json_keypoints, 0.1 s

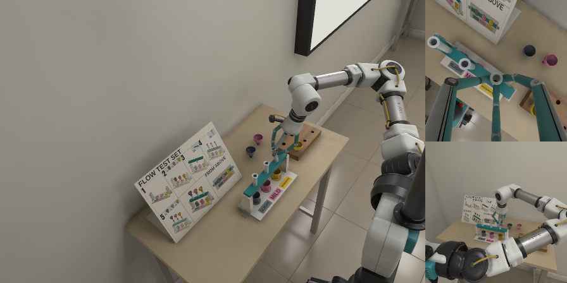R 490 -197 173, 30 13 -94, 1 -99 -13, 14, tips 0 -16 199, 13 7 199, -9 6 199. Base. Camera 106 629 1133, 47 -54 -69, -82 -57 -11
{"arm": {"points": [453.6, -212.8, 286.3, 489.9, -180.2, 175.3, 490.2, -214.3, 170.7], "thumb": [0.0, -15.5, 198.9], "index": [12.9, 7.0, 199.4], "middle": [-9.1, 5.6, 198.5]}, "base": [0.0, 0.0, 0.000]}

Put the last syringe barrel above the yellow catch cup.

{"arm": {"points": [430.6, -223.4, 274.1, 481.0, -191.5, 169.5, 481.6, -211.7, 165.6], "thumb": [0.0, -12.1, 197.9], "index": [9.7, 4.1, 198.1], "middle": [-8.1, 4.4, 198.4]}, "base": [0.1, 0.1, 0.000]}
